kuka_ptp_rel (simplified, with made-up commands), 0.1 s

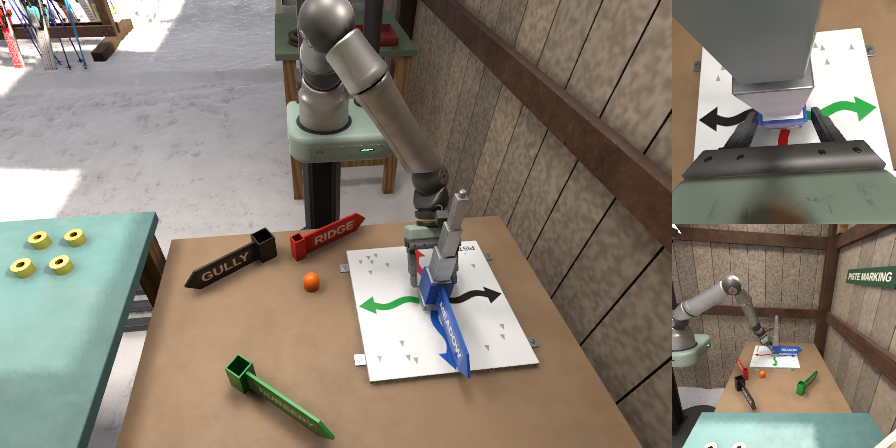R joints 8 53 40 115 59 -42 -57, 588 189 64, 60 0 -80, 1 -100 0, 77. Torso joints 509. Base. Camera 1100 -88 740, -72 9 -69, 11 99 1

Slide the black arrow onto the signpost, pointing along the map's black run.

PTP_REL {A1 0.29, A2 -1.70, A3 0.50, A4 1.67, A5 0.63, A6 -0.04, A7 0.42}
